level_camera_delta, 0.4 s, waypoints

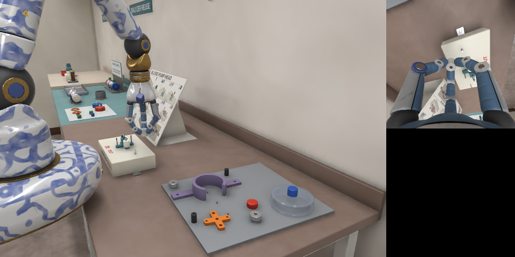R -158 281 854, 0 100 0, -93 1 37, 16, tips 0 -15 146, 15 8 146, -14 8 146. Base. Camera 411, -1 31 95, 100 2 0

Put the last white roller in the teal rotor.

R414497572500467501485t500504498i495497497m506496497 B500500500
